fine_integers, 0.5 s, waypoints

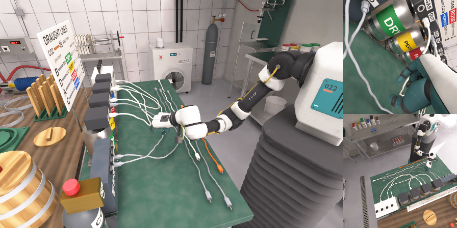R 412 -480 910, -14 -44 -89, 68 -69 24, 15, tips 15 26 124, 15 68 125, 6 43 74, -10 41 66, -21 39 60. Base. Camera 743 72 1444, -49 -67 -56, -80 60 -1
41159,-48043,91031,25569,9733,-4121,1500,1471,2555,12437,1489,6811,12538,592,4298,7377,-972,4060,6562,-2143,3881,5993,0,0,0

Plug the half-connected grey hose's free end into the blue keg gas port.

40051,-48893,90784,24907,10656,-4917,1443,1402,2560,12433,1439,6833,12524,668,4322,7287,-976,4058,6497,-2084,3977,5927,-24,0,0
